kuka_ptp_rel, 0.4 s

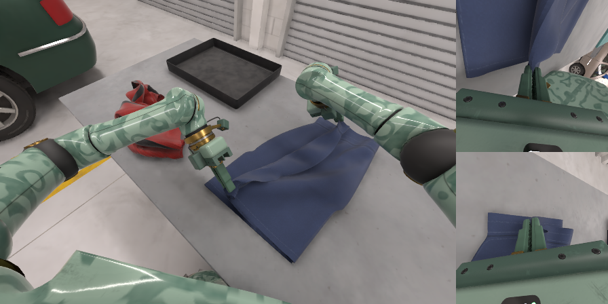R joints 85 12 -81 52 75 -124 88, 679 -259 854, 23 -67 -70, -20 -74 64, 3. L joints 60 37 -60 112 133 -99 62, 360 51 867, -46 -58 -68, -34 -59 73, 4. Torso joints 247. Base. Head 12 54. Camera 177 15 1270, 57 12 -81, 20 -98 0

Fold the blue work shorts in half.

R: PTP_REL {A1 -0.02, A2 -5.09, A3 -1.93, A4 -8.36, A5 -2.72, A6 1.70, A7 -3.04}
R: GRIP(0.0)
L: PTP_REL {A1 -3.67, A2 1.63, A3 1.75, A4 -3.10, A5 0.86, A6 0.62, A7 -6.88}
L: GRIP(0.0)
